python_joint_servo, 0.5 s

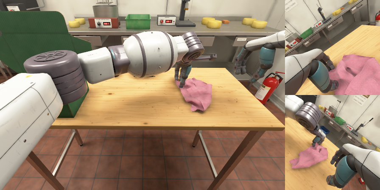R joints 135 75 -86 111 81 -68 26, 729 -396 159, 1 0 -100, 98 20 1, 44, tips 21 26 153, 30 90 154, 6 90 155. L joints 123 4 -87 71 53 -75 67, 901 -205 20, 0 0 -100, -100 6 0, 43, tips 22 -27 153, 30 -90 154, 6 -90 154. Torso joints 290. Base. Head 0 37. Camera 261 0 414, 80 0 -60, 0 -100 0
right.servo_j([2.362, 1.316, -1.499, 1.933, 1.417, -1.184, 0.461])
right.gripper.move(0.044)
right.move_thumb(0.021, 0.026, 0.153)
right.move_index(0.030, 0.090, 0.154)
right.move_middle(0.006, 0.090, 0.155)
left.servo_j([2.142, 0.078, -1.526, 1.239, 0.917, -1.312, 1.173])
left.gripper.move(0.043)
left.move_thumb(0.022, -0.027, 0.153)
left.move_index(0.030, -0.090, 0.154)
left.move_middle(0.006, -0.090, 0.154)
torso.move(0.290)
base.move(0.000, 0.000, 0.000)
head.move(-0.001, 0.650)

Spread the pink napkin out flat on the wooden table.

right.servo_j([2.362, 1.315, -1.499, 1.931, 1.417, -1.184, 0.460])
right.move_thumb(0.021, 0.026, 0.154)
right.move_index(0.029, 0.090, 0.154)
right.move_middle(0.006, 0.090, 0.154)
left.servo_j([2.139, 0.078, -1.529, 1.241, 0.914, -1.311, 1.175])
left.gripper.move(0.018)
left.move_thumb(0.021, -0.034, 0.153)
left.move_index(0.030, -0.080, 0.154)
left.move_middle(0.006, -0.083, 0.154)
